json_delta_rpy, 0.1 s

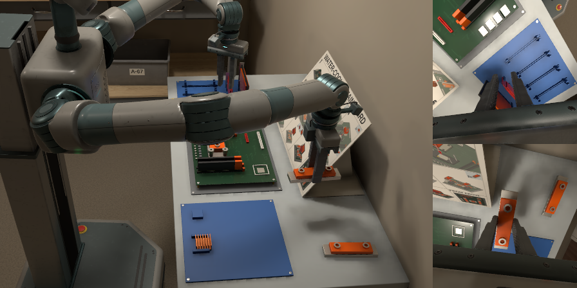R 735 -225 990, 1 0 -100, 15 -99 0, 34. L 502 266 969, 0 0 -100, -91 41 0, 30. Base. Camera 444 -1229 1863, 2 79 -61, 100 0 4

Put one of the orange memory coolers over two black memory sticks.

{"right": {"position": {"x": -25.2, "y": 14.2, "z": 0.1}, "rotation": {"roll": 0.0, "pitch": -0.1, "yaw": -0.3}, "grip": 0.19}, "left": {"position": {"x": 4.6, "y": 20.3, "z": -3.7}, "rotation": {"roll": 0.0, "pitch": -0.2, "yaw": 7.2}}}
